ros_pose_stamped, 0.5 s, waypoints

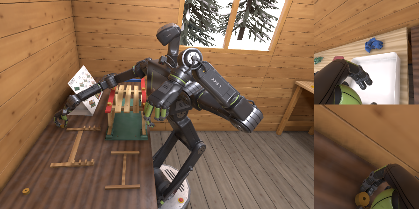R 602 -404 18, -1 -1 -100, 81 -58 0, 24, tips 15 27 125, 24 66 126, 6 67 126, -10 40 66, -22 39 60. L 364 401 480, 1 1 -100, -99 -17 -1, 33, tips 16 -23 124, 24 -71 126, 7 -71 125, -10 -40 66, -21 -39 60. Base. Camera 660 840 831, -49 -73 -48, -85 52 7
right_pose: {position: {x: 0.6021, y: -0.4041, z: 0.0184}, orientation: {x: 0.889, y: 0.457, z: -0.005, w: 0.003}}
right_gripper: {position: 0.0244}
right_thumb: {thumb_x: 0.0153, thumb_y: 0.0268, thumb_z: 0.1247}
right_index: {index_x: 0.0242, index_y: 0.0656, index_z: 0.1260}
right_middle: {middle_x: 0.0060, middle_y: 0.0669, middle_z: 0.1256}
right_ring: {ring_x: -0.0098, ring_y: 0.0400, ring_z: 0.0659}
right_little: {little_x: -0.0215, little_y: 0.0388, little_z: 0.0598}
left_pose: {position: {x: 0.3637, y: 0.4009, z: 0.4800}, orientation: {x: -0.764, y: 0.645, z: -0.002, w: 0.005}}
left_gripper: {position: 0.0326}
left_thumb: {thumb_x: 0.0156, thumb_y: -0.0232, thumb_z: 0.1241}
left_index: {index_x: 0.0238, index_y: -0.0710, index_z: 0.1255}
left_middle: {middle_x: 0.0065, middle_y: -0.0705, middle_z: 0.1251}
left_ring: {ring_x: -0.0099, ring_y: -0.0404, ring_z: 0.0657}
left_little: {little_x: -0.0215, little_y: -0.0386, little_z: 0.0597}
base: {forward: 0.0000, left: 0.0000, turn_left: 0.000}

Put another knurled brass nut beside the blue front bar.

right_pose: {position: {x: 0.6023, y: -0.4039, z: 0.0186}, orientation: {x: 0.889, y: 0.457, z: -0.005, w: 0.003}}
right_gripper: {position: 0.0056}
right_thumb: {thumb_x: 0.0159, thumb_y: 0.0362, thumb_z: 0.1232}
right_index: {index_x: 0.0236, index_y: 0.0558, index_z: 0.1247}
right_middle: {middle_x: 0.0060, middle_y: 0.0606, middle_z: 0.1251}
right_ring: {ring_x: -0.0099, ring_y: 0.0399, ring_z: 0.0659}
right_little: {little_x: -0.0211, little_y: 0.0387, little_z: 0.0593}
left_pose: {position: {x: 0.3636, y: 0.4008, z: 0.4800}, orientation: {x: -0.764, y: 0.645, z: -0.001, w: 0.005}}
left_gripper: {position: 0.0327}
left_thumb: {thumb_x: 0.0160, thumb_y: -0.0234, thumb_z: 0.1249}
left_index: {index_x: 0.0238, index_y: -0.0709, index_z: 0.1255}
left_middle: {middle_x: 0.0062, middle_y: -0.0711, middle_z: 0.1258}
left_ring: {ring_x: -0.0099, ring_y: -0.0406, ring_z: 0.0650}
left_little: {little_x: -0.0210, little_y: -0.0391, little_z: 0.0593}
base: {forward: 0.0001, left: 0.0001, turn_left: 0.000}
